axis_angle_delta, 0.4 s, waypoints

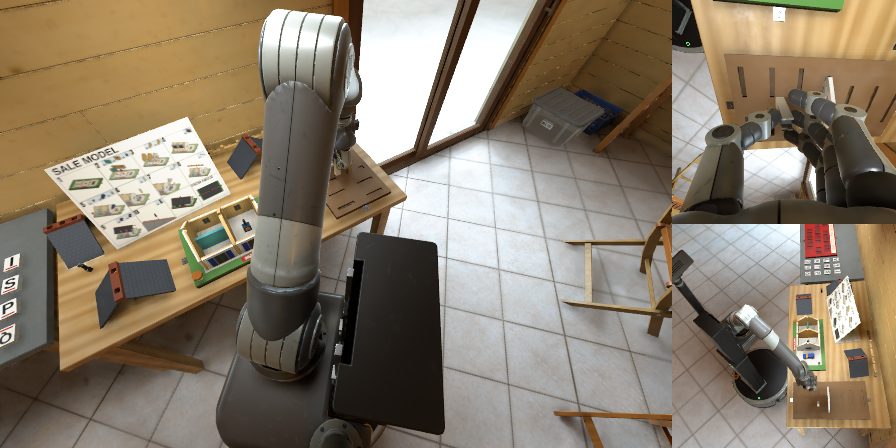R 64 -600 153, 7 -9 -99, 64 -76 11, 10, tips 0 -16 175, 30 14 177, 0 16 179, -30 11 176. Base. Head -80 57. Camera -48 87 811, 9 -54 -83, -99 -17 0

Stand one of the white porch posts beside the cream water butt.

position: 8.0 13.9 -1.4; rotation: 0.98 -0.10 0.14 0.6; gripper: 0.0; thumb: 0.0 0.5 -0.2; index: 0.0 0.0 0.0; middle: 0.0 -0.8 -0.3; ring: 0.0 0.0 0.0
base: 0.0 0.0 0.0
